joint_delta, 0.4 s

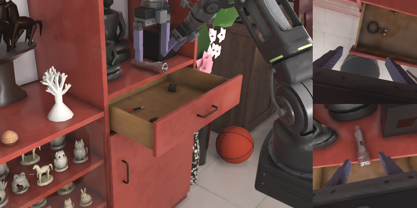R joints 30 43 45 91 -80 38 44, 722 -191 234, 62 6 -79, 9 -100 -1, 72. L joints -32 44 -21 63 -5 80 17, 594 63 315, 0 0 -100, 0 -100 0, 110. Torso joints 501. Camera -125 888 681, 58 -68 -45, -76 -65 1

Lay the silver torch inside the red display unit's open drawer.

R455581465413403446541500 L500500500500500501500500
